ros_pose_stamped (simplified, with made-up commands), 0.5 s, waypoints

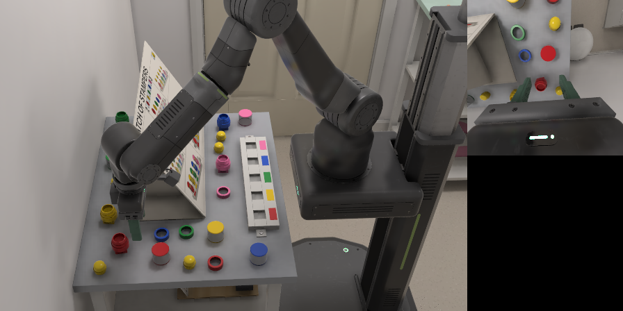R 554 232 109, 0 0 -100, 2 100 0, 58. Base. Camera 385 1047 1013, -4 -75 -66, -100 5 0
pose: {position: {x: 0.5540, y: 0.2315, z: 0.1087}, orientation: {x: 0.008, y: 1.000, z: 0.000, w: 0.000}}
gripper: {position: 0.0577}
base: {forward: 0.0000, left: 0.0000, turn_left: 0.000}

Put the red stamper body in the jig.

pose: {position: {x: 0.6071, y: 0.2142, z: 0.0690}, orientation: {x: 0.000, y: 1.000, z: -0.001, w: -0.001}}
base: {forward: -0.0001, left: 0.0001, turn_left: 0.000}
